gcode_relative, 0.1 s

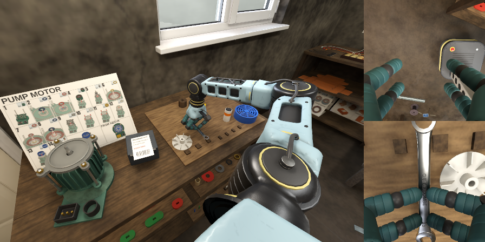R 377 -542 60, 0 2 -100, 40 92 1, 3, tips 19 -10 109, 19 10 109, -19 10 109, -19 -10 109. L 303 399 241, 0 0 -100, 0 -100 0, 56, tips 19 36 131, 19 -36 131, -19 -37 131, -19 36 131. Base. Head -53 41. Camera 102 -68 569, 45 -61 -65, -80 -60 0

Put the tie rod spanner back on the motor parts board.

T1 G91 G1 X-1.0 Y-16.2 Z-6.4 A-0.2 B0.0 C0.4 S0.0
T2 G91 G1 X0.0 Y-0.3 Z0.1 A0.0 B0.0 C0.0 S56.2
